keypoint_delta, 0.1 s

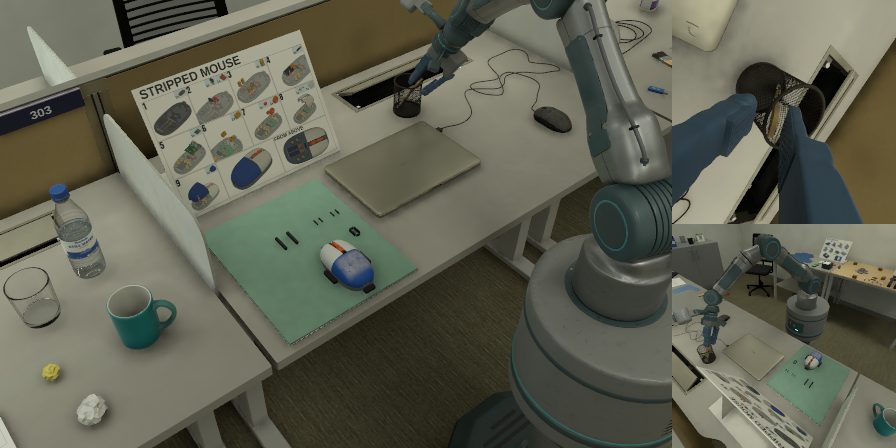R 179 880 1458, -42 85 33, -67 -53 52, 26. Base. Camera 981, -2 69 73, 100 3 0

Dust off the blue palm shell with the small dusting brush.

R502505498500499501500499501 B500500500
